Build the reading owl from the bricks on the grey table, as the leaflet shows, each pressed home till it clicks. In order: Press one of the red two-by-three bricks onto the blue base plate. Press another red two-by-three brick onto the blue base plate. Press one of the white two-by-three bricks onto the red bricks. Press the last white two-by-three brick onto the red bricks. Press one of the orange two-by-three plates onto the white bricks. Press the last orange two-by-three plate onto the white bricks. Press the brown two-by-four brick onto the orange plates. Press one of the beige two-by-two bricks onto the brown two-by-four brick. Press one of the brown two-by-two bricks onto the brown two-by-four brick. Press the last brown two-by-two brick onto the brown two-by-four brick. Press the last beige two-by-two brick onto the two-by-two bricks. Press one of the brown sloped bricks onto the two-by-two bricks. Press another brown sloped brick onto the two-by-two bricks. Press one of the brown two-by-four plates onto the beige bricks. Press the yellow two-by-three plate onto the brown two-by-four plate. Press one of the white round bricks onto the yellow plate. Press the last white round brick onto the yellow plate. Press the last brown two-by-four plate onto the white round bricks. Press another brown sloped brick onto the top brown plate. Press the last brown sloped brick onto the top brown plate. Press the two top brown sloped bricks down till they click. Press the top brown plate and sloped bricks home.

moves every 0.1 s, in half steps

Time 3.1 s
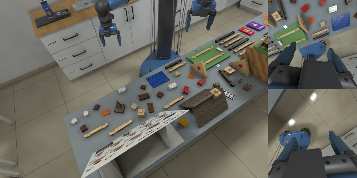C553 R449641446500600500400500506094e487585517 L570612422500600500400500506094e594577494

L500500500500500500460
R511498509 L500494500496500502500
R525496523 L500484498490500503500
R545494541 L515496510490498503500
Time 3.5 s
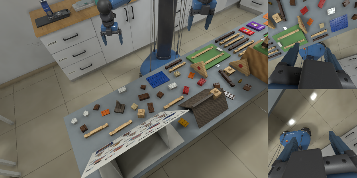C553 R452641449500600500400500506094e488587520 L570610421499600496400499506074e595578495

R565492557 L537522530496494500500
R576492568 L555548544504490500500
R578492572 L560564548510486497500
R574492572 L557572546510482497500
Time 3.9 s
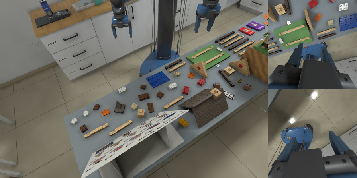C553 R470639465500600500400500506094e498591536 L582622431500600499400500497054e600584504

R570492573 L555576544504482500500
R567492577 L551576541500482500500
R563492582 L548576539500482498500
R558492588 L542572534500486498500
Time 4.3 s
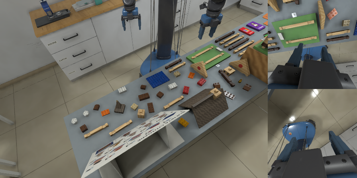C553 R484637482500600500400500506094e505591556 L593639439500600500401500484054e606589517

R552492591 L533564527500490500500
R546492592 L522550516500492500500
R540494594 L509538509500494500500
R536494595 L502524504
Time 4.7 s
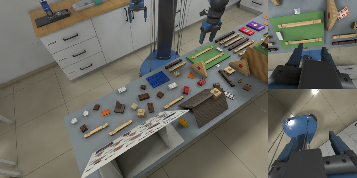C553 R494635503500600500400500506094e509586579 L597649443500600500402500478054e607590522

R532492595
R528492588
R526494576 L500498500
R520496558
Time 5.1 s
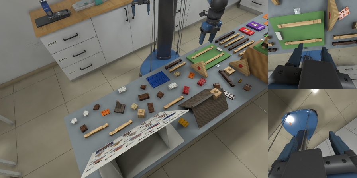C553 R500634522500600500400500506094e507575599 L597650443500600500402500478054e607590522

R514496541
R509498523
hold
hold
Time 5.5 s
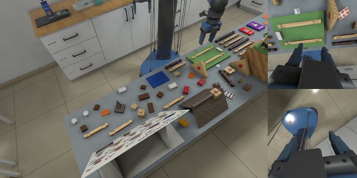C553 R502633526500600500400500506094e504571606 L597650443500600500402500478054e607590522

hold
R500500500
B501498501
B505494505
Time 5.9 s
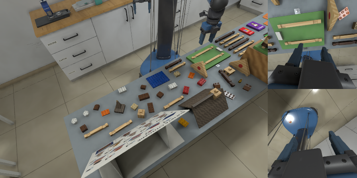C553 R501633526500600500400500506094e504571605 L597650443500600500402500478054e607590522

B511489510
B517484515
B522478520
B527473524
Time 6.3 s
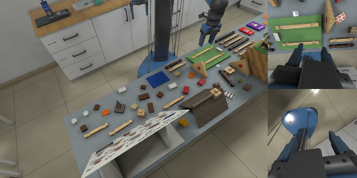C553 R495633515500600500400500501094e495571597 L595650437500600500404500473054e602590518

B531470528
B534467531
B537464533
B540462536
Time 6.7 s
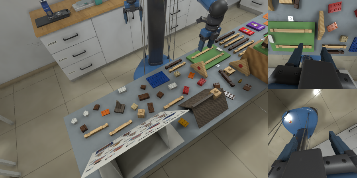C553 R485633497500600500400500492094e477571576 L591650428500600500406500465054e591590508

B542460538
B542459538
B542459538
B542459538
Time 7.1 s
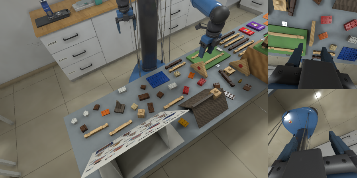C553 R474633467500600500402500479094e457571549 L588650413500600500412500453054e578590494

B542460537
B540462536
B536465533
B533468530
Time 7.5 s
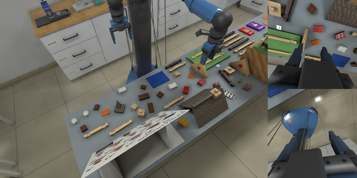C553 R468633445500600500405500470094e442571520 L586650402500600500417500445054e568590480

B529471527
B525476523
B520480518
B515485514
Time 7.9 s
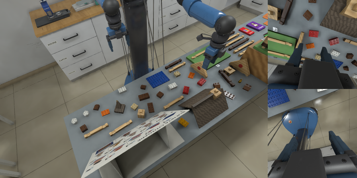C553 R465633426500600500407500463094e433571501 L586650393500600500421500438054e562590470

B509490509
B504496504
hold
hold
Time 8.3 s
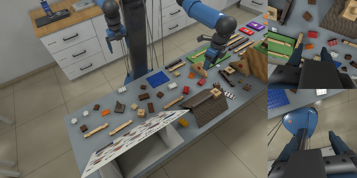C553 R465633424500600500408500461094e432571497 L587650392500600500422500437054e561590467

hold
hold
hold
hold
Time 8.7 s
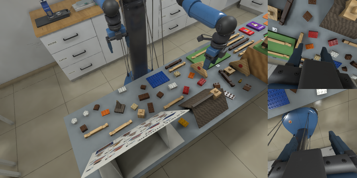C553 R465633424500600500408500461094e432571497 L587650392500600500422500437054e561590468

R500506500e500508500 L500506500e500508500
R501520503e500522500 L501520503e500522500
R501536503e500536500 L501536503e500536500
R500548500e500542500 L500548500e500542500
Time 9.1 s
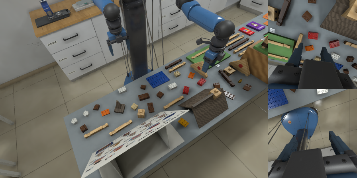C553 R465640424500600500408500461094e432575497 L587656392500600500422500437054e561594468

R501550498e500542500 L499550497e500542500
R499546497e500540500 L499546497e500540500
R498540499e500540500 L500540500e500540500
R499534502e500540500 L499534502e500540500
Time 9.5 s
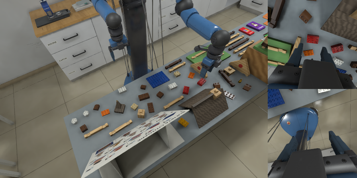C553 R465650424500600500408500461094e432584497 L587666392500600500422500437054e561604467

R501524503e499538502 L499524502e500540500
L500510500
hold
hold
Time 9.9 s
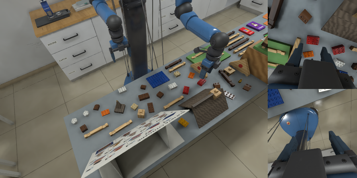C553 R465652424500600500408500461094e431589497 L587668392500600500422500437054e561609468

hold
hold
L500514500500496500500
L499528497500494500500
L499534497500494500500
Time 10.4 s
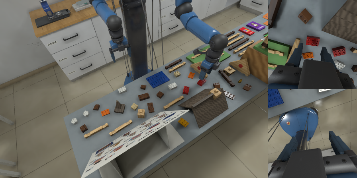C553 R465652424500600500408500461094e431589497 L586671392500600500424500435054e561608467

L499536497500494500500
L500532500
L500522500500498500500
L500510500
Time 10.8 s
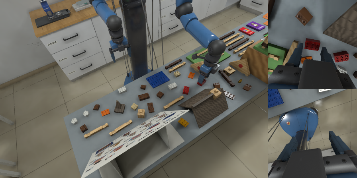C553 R465652424500600500408500461094e431589497 L586678391500600500425500433054e562608466

hold
hold
hold
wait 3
L501512503498500499491
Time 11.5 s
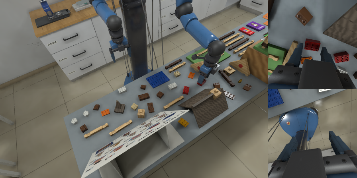C553 R465652424500600500408500461094e431589497 L586679391500600500426500433054e562608466

L501522503
L500518500
L501508498
hold
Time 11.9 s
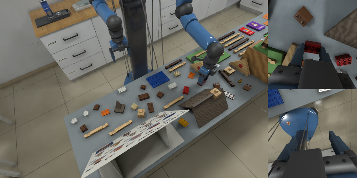C553 R465652424500600500408500461094e431589497 L587682391500600499426500433045e562608466

hold
L499500502500500500460
L499500502500500500460
L500500500500500500490
L500500500500500500490
L498498499500500500490
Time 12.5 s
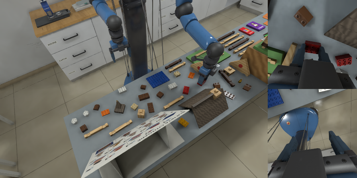C553 R465652424500600500408500461094e431589497 L587682392500600499426500433040e562608466

L496480501
L488460504500502500500
L459454513500506500500
L428458523500508500500
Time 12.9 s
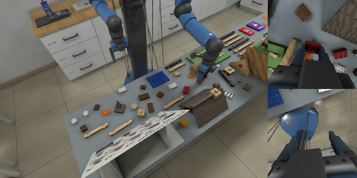C553 R465652424500600500408500461094e431589497 L582675393500600499424500435040e560609470

L409472528502510501500
L401486532502512501500
L401496532499512502500
L401500532499514502500
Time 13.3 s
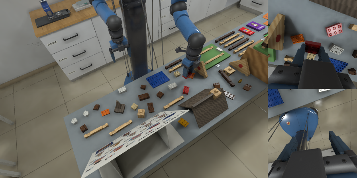C553 R465652424500600500408500461094e431589497 L561671399501600499419500441040e556610479

R500500500 L399502531502514501500
L399504531502512501500
L400506529499512502500
L402508528499512502500
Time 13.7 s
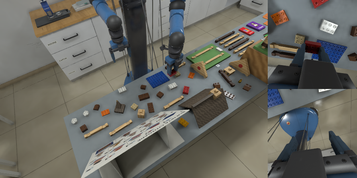C553 R465652424500600500408500461094e432589497 L539672406501600499414501450040e555610485

L416512527501510503500
L432516522501506503500
L455522513
L479524505
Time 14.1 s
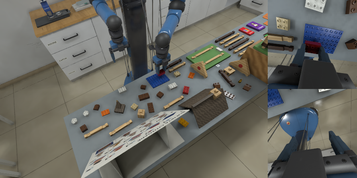C553 R465652424500600500408500461094e432589497 L524675411500600500411500454040e555610484

L493514502
hold
L500500500
hold
L500502500
